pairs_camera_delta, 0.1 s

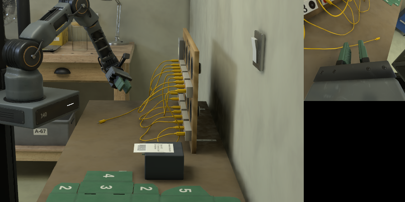R -114 -57 2124, 38 58 -72, -74 -28 -61, 23. Base. Camera 568, 1 -97 -25

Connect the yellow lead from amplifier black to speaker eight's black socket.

position x=-13 y=+6 z=-38 rotation rx=+4.9 ry=+20.6 rz=-1.8 | base forward=+0 left=+0 turn_left=+0.0
